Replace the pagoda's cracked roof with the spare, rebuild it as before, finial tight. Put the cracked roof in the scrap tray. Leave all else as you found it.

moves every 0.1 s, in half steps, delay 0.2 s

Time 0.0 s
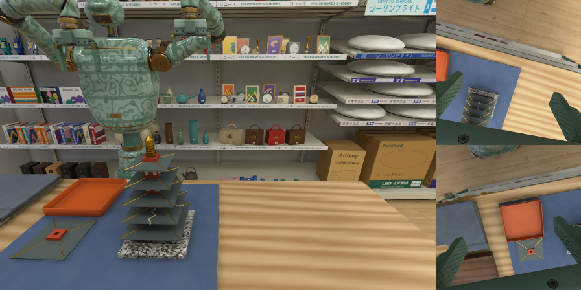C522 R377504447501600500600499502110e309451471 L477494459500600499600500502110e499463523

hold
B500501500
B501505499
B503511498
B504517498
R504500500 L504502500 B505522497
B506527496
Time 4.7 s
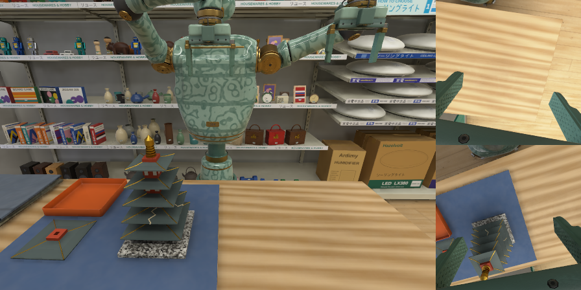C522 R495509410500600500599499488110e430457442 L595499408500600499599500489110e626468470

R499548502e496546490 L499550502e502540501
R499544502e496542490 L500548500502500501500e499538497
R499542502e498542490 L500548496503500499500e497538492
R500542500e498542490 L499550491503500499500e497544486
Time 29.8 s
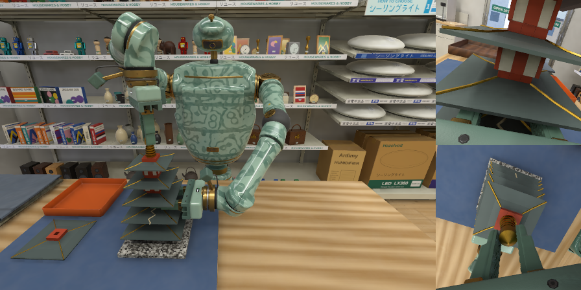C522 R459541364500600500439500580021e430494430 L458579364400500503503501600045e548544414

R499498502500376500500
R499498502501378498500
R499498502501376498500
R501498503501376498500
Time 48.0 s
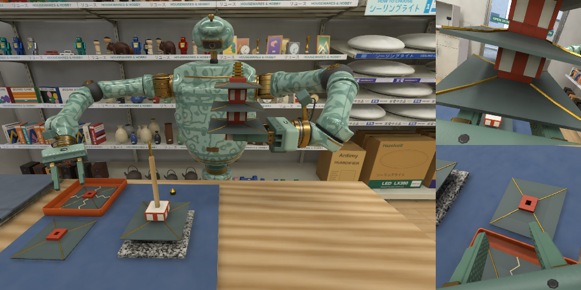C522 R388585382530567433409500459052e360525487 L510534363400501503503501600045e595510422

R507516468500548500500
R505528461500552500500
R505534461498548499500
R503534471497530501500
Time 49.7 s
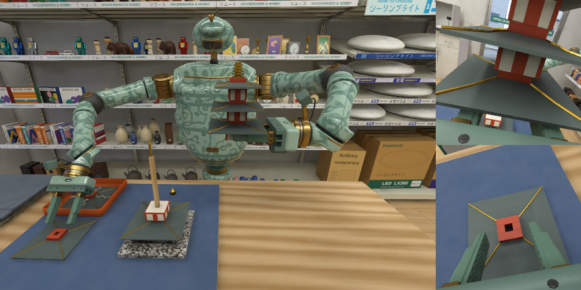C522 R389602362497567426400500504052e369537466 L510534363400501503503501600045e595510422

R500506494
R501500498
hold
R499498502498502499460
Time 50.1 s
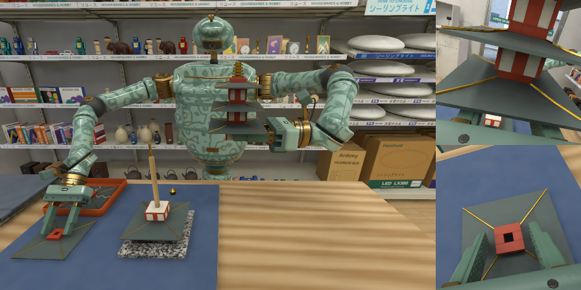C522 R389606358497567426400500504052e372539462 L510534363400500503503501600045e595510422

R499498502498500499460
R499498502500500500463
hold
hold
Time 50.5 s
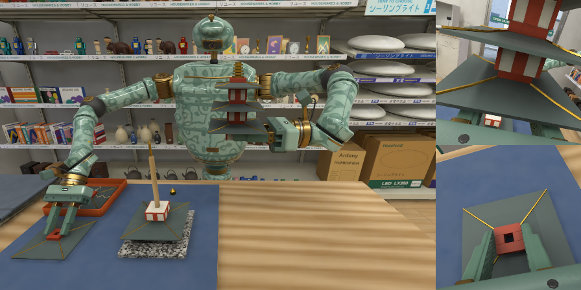C522 R389606358497567426400500505033e372539462 L510534363400500503503501600045e595510422

hold
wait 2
R499484502
R502464501e493476501
R511434500500492500500e489458506
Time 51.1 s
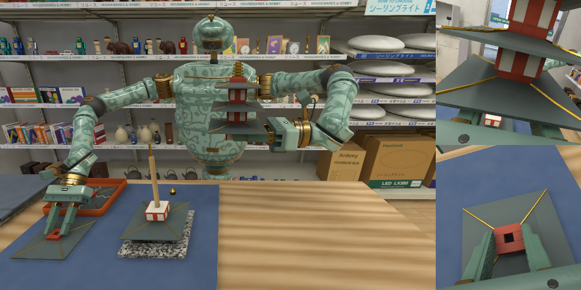C522 R388605358496567426400500505033e372539462 L510534363400500503503501600045e595510422

R522410500499482502500e485446509
R540394504500468500500
R554388505500456500500
R562382502500448500500
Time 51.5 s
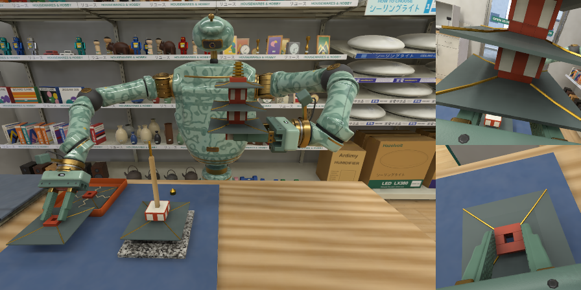C522 R393589358505567426400499493033e369529464 L510534363400500503503501600045e595510422

R564380503500446500500
R565380506501446498500
R567382506501446498500
R564382507500446500500
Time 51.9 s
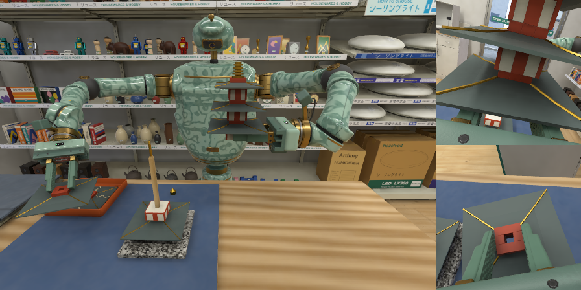C522 R404568359527567431407499463033e368521465 L510534363400500503503501600045e595510422

R564382507500448500500
R566380508501446498500
R570388510501444498500
R589406511498440499500
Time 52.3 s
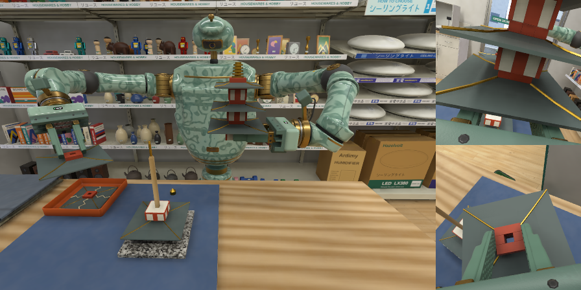C522 R418541360553567449431500428033e373512458 L510534363400500503503501600045e595510422

R608430513498438499500
R622466514500440500500
R625496513501444498500
R612514512501452498500
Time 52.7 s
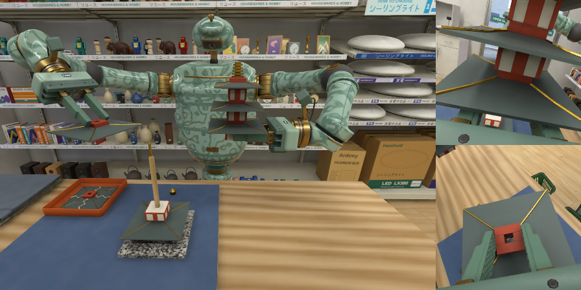C522 R439527362570567476467500406033e387506445 L510534363400501503503501600045e595510422

R595518512500462500500
R559520510498476499500
R530524506498488499500
R507516503
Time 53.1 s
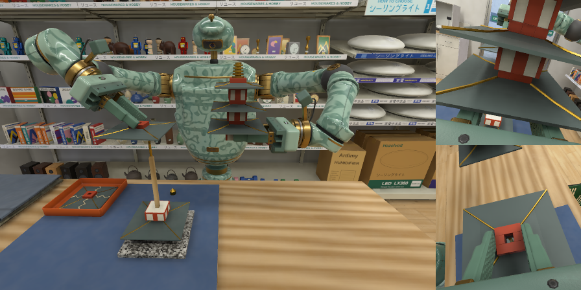C522 R459530364574567496495500400033e400507435 L510534363400500503503501600045e595510422

R499506502500500500500
hold
R499498502
hold
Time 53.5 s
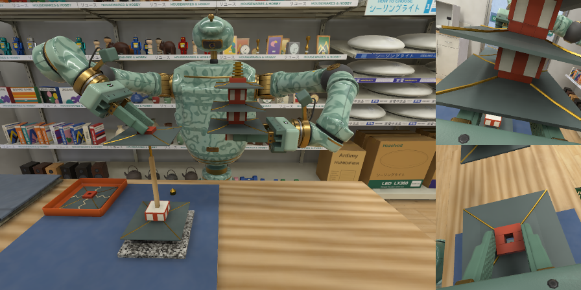C522 R460533364574567497496500400033e401508435 L509534363400500503503501600045e595510422

R501508503
R500518504
R500528504503500499500
R501530503
R502532501
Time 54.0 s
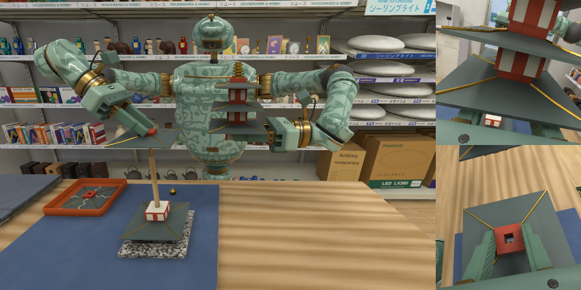C522 R460535364574567497496500400033e400510435 L510534363400500503503501600045e595510422

R501534503
R499534502e495510502
R499534502
R499536502
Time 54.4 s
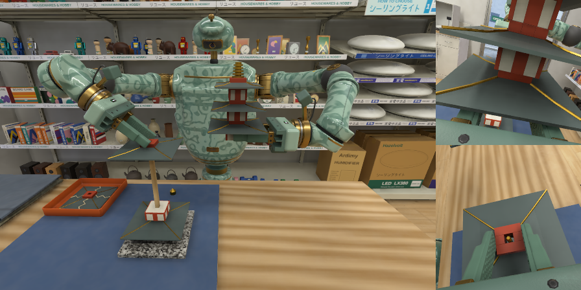C522 R460543364575566498496501400033e399514435 L510534363400500503503501600045e595510422

R499546502
R499558502
R499572502
R499576502
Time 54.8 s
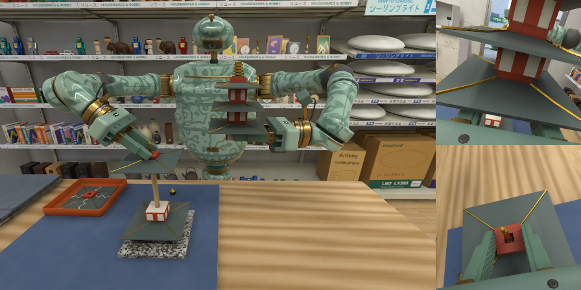C522 R460550364575567498496501400033e399516435 L510534363400500503503501600045e595510422

R501576503
R501576503
R500574500
R500564500
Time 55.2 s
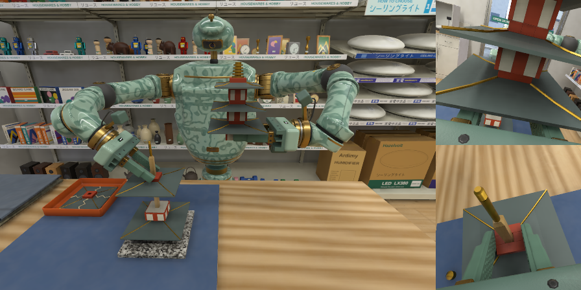C522 R460566364575567498497501400033e399525435 L510534363400501503503501600045e595510422

R502550501
R499534502
R499524502
R499512502
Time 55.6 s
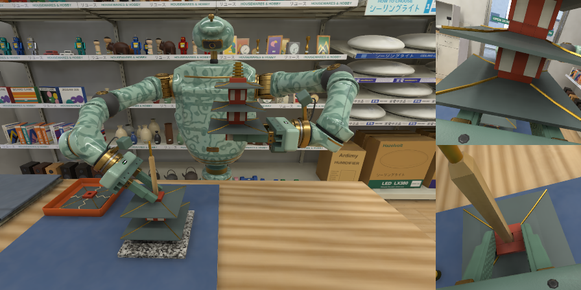C522 R460580364575567498497501400033e401532434 L510534363400501503503501600045e595510422

R501504503498500499519
hold
R499498502500500500500
hold
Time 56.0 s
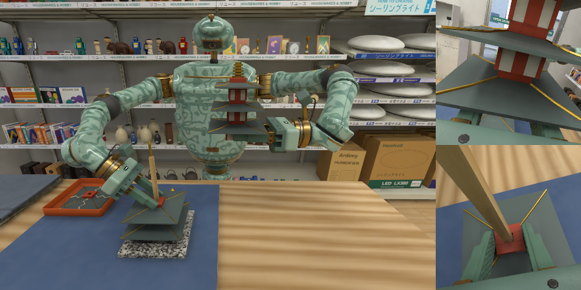C522 R460583364575566498497500400052e401534434 L510534363400500503503501600045e595510422

hold
hold
R488488502 L493498501
R475476503500500500488 L484498502
R453458508500498504500 L471498503
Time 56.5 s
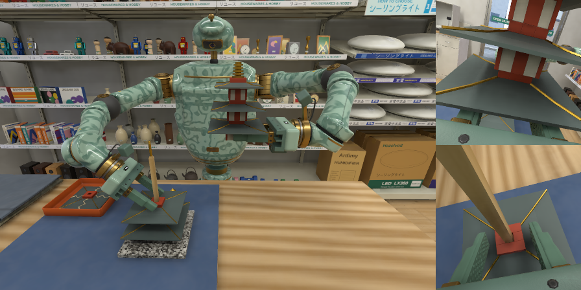C522 R460583364575567498497500400052e401534434 L510534363400500503503501600045e595510422

R438448524499494508500 L456498506
R437454556498484521500 L444498505
R447468590499474534500 L433498504
R463482615497466544500 L429498505
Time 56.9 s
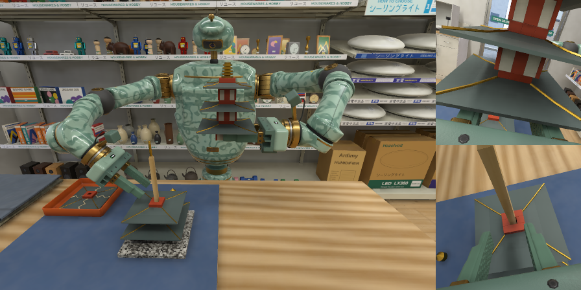C522 R448574369570572500501499400040e392526439 L501534363400500503503501600045e591510420

R476496624494460552500e454432542 L429498505
R501518622488456556500e479438524 L427498504
R528540609486456555500 L428498502
R552556593483460551500 L428496502
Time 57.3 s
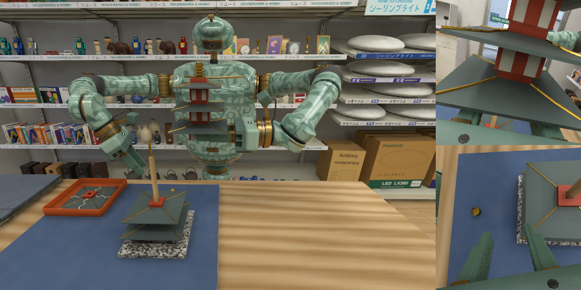C522 R444573393540591510527499404040e382514447 L486534364400501503503501600045e582510416

R561566578481464546500 L429498503
R555576560481470535500 L429498503
R541580541485476524500 L429498503
R522566525493488512500 L438498502
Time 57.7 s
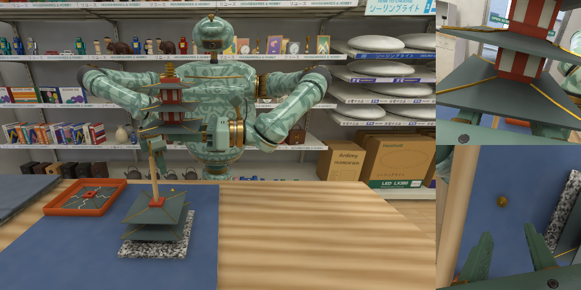C522 R455587409505600503551500414040e392510440 L470534364400500503503501600045e571511413

R508546512 L447498502
R501522503 L466498503
L479496504
R502500501500498500500 L493496501
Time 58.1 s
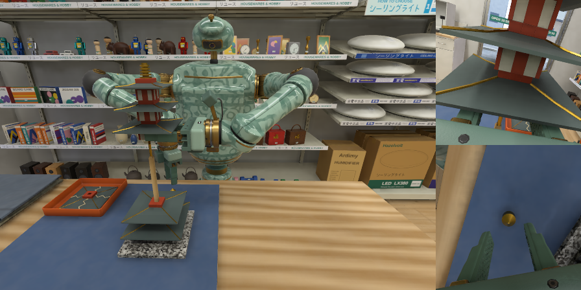C522 R458598412500600500555500417040e396514436 L459534364400501503503501600045e563512412

hold
hold
L499498502
hold
hold
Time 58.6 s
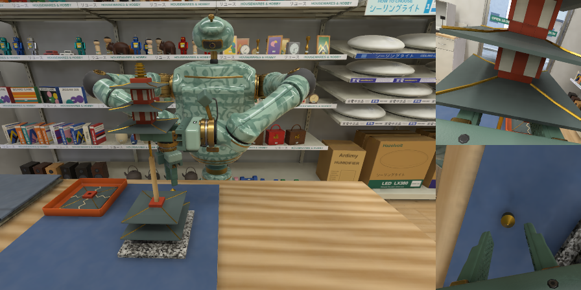C522 R458598412500600500556501417040e397514436 L458534364400500503503501600045e562512412

R501510503 L502506501
R500524504 L502516501499500502500
R500540504 L501528503
R501544503498500499500 L499532502
R501540503 L499534502
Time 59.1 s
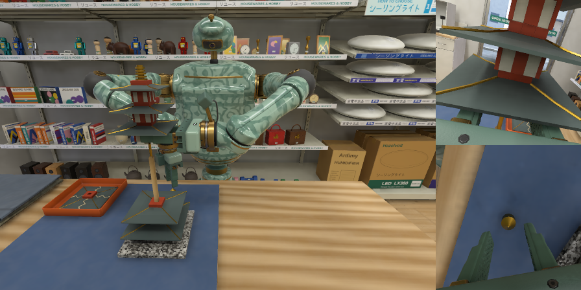C522 R458601412500600501556501417040e397517435 L458537364400500503503502600045e562515411

R500528500 L499534502
R500518500 L501536503
R500512500500500500475 L501536503
L501538503
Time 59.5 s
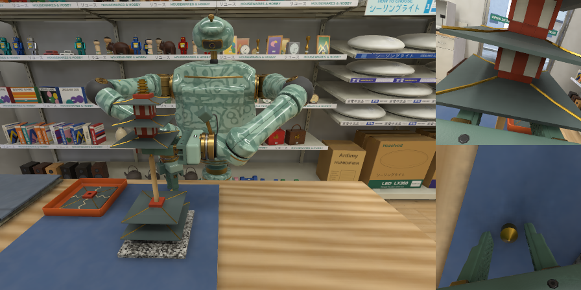C522 R458609412500600500556500417040e398521435 L458543364400500503503501600045e561519411

L500544500
L500550500
L499556502
R499500502500500500492 L499556502
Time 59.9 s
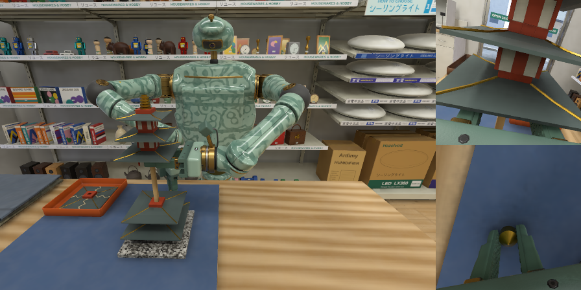C522 R458610412500600500556500417021e398522435 L458552364400500503503502600045e559524411

L499556502
L500548500
L499538502
L501524503
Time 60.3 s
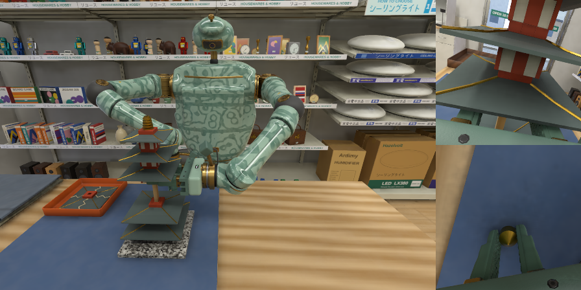C522 R458610412500600500556500417021e398522435 L458564364400500503503502600045e556533412

L501518503
L500518500
L500524500
L499530502
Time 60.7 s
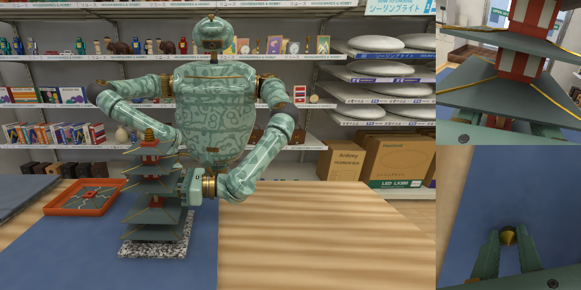C522 R458610412500600500556500417021e398522435 L458570364400500503503502600045e554538412

L499530502
L499528502
L502522501
L501514503
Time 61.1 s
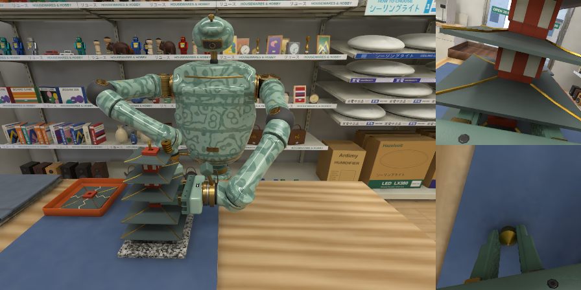C522 R458610412500600500556500417021e398522435 L458576364400500503503502600045e551543414

hold
hold
hold
hold
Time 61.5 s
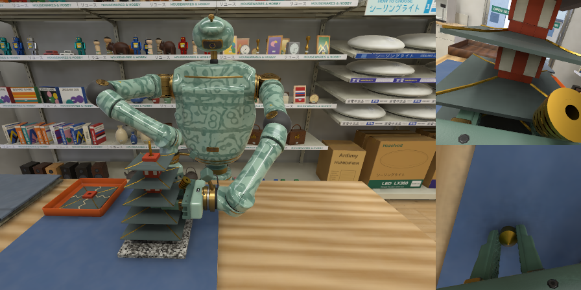C522 R458610412500600500556500417021e398522435 L458579364400500503503502600045e549545415

R502500501500500500519
hold
hold
hold
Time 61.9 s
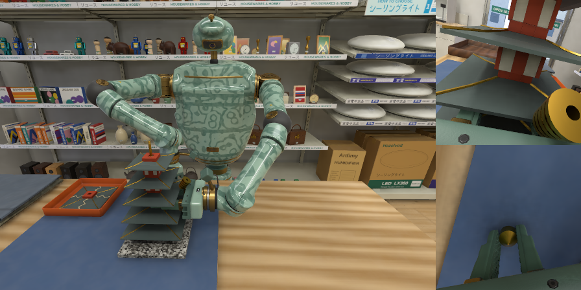C522 R458610412500600500556500417039e398522435 L458579364400500503503502600045e549545415

R499494502
R499480502
R501460498500504500500
R506440496500518500500
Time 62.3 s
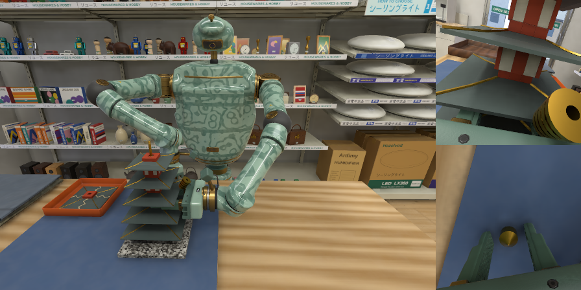C522 R458609412500600500556500417040e398521435 L458579364400500503503502600045e549545415

R514428493500538500500
R523430486500564500500
R534438482501586498500
R540442478501598498500
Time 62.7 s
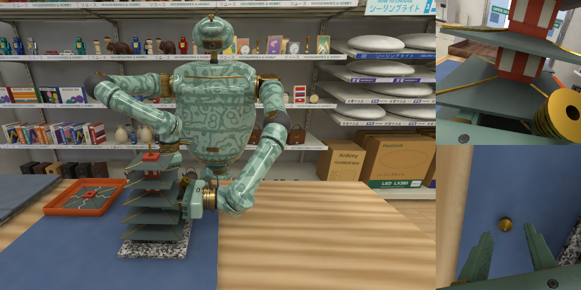C522 R460597411500600500539500408040e397516435 L458579364400500503503502600045e549545415

R541440476501604498500
R541438474499606497500
R541438476498606499500
R541440476498606499500
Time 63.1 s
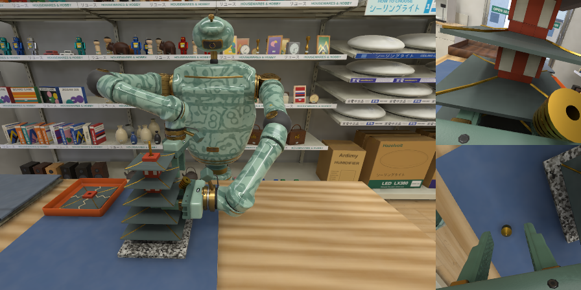C522 R468585406502600500470500405040e401513433 L458579364400500503503502600045e549545415

R539440473498606499500
R535442469496606498500
R528444464496606500500
R521450459497606501500
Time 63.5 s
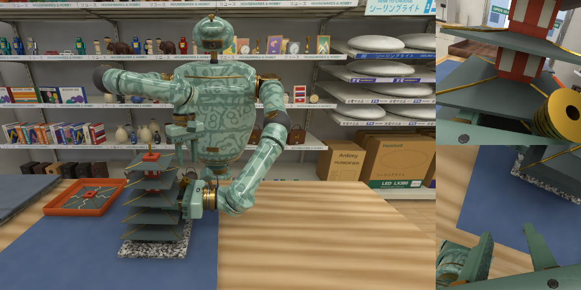C522 R476572400502600497412500452040e408510431 L458579364400500503503502600045e549545415

R517452455497606501500
R511454448496604500500
R506458444496604500500
R500462439497606501500
